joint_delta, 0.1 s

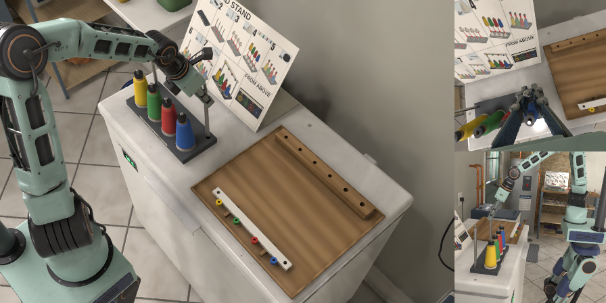R joints -64 24 -53 116 20 27 7, 538 130 200, 42 -4 -91, -9 -100 0, 11. Torso joints 399. Base. Camera -35 -553 1209, 40 42 -82, 72 -70 -1

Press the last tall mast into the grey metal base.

R503503505503504494498489 B500500500
